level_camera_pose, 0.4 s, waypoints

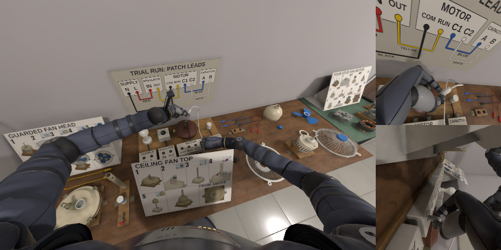R 95 665 421, -42 60 68, -89 -14 -43, 0, tips 14 38 122, 16 58 126, 6 45 63, -10 43 56, -22 42 51. L -7 479 487, 79 57 21, 39 -22 -89, 0, tips 16 -37 124, 16 -58 126, 7 -45 63, -10 -43 55, -22 -42 51. Base. Head 0 50. Camera 735, 0 76 64, 100 0 0
R524666355458560568411486457000t500500500i500500500m500500500r500500500l500500500 L498620372579557521539478411000t500500500i500500500m500500500r500500500l500500500 B500500500 E500500

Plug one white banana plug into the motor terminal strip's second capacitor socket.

R525668355459561568410486458001t508531484i509460475 Lt501482493i503519493
